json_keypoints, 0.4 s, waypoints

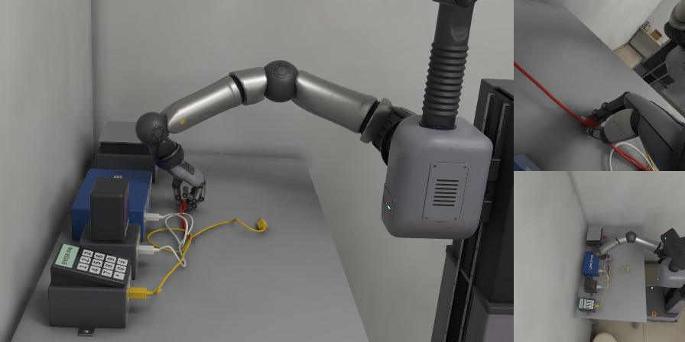R 521 -203 20, 15 -20 -97, -99 -3 -15, 6, tips 12 28 105, 21 45 106, 5 48 105, -8 34 51. Base. Camera 495 1254 649, -8 -93 -35, -100 6 6
{"arm": {"points": [502.8, -179.4, 135.9, 533.4, -202.8, 21.5, 507.9, -203.5, 17.7], "thumb": [12.0, 28.1, 105.0], "index": [21.0, 45.3, 106.4], "middle": [4.9, 47.7, 105.5], "ring": [-8.2, 33.9, 51.2]}, "base": [0.0, 0.0, 0.000]}

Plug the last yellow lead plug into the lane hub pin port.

{"arm": {"points": [480.1, -179.9, 153.8, 507.9, -203.2, 39.0, 488.1, -203.8, 36.1], "thumb": [13.7, 45.5, 99.3], "index": [18.1, 35.3, 102.3], "middle": [4.4, 40.1, 101.8], "ring": [-8.2, 33.9, 48.7]}, "base": [0.1, 0.0, 0.000]}
